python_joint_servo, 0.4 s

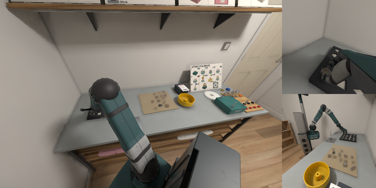R joints 7 31 112 -7 40, 660 -39 797, 28 36 -89, 79 -61 0, 11, tips 16 29 125, 15 66 126, 7 44 63. Torso joints 480. Base. Head -51 39. Camera -6 106 1443, 49 -60 -63, -78 -63 0
arm.servo_j([0.120, 0.533, 1.962, -0.130, 0.699])
arm.gripper.move(0.011)
arm.move_thumb(0.016, 0.029, 0.125)
arm.move_index(0.015, 0.066, 0.126)
arm.move_middle(0.007, 0.044, 0.063)
torso.move(0.480)
base.move(0.000, 0.000, 0.000)
head.move(-0.891, 0.680)

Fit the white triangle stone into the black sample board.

arm.servo_j([0.152, 0.412, 1.983, -0.004, 0.634])
arm.gripper.move(0.021)
arm.move_thumb(0.015, 0.021, 0.125)
arm.move_index(0.015, 0.071, 0.126)
arm.move_middle(0.007, 0.043, 0.070)
head.move(-0.890, 0.681)
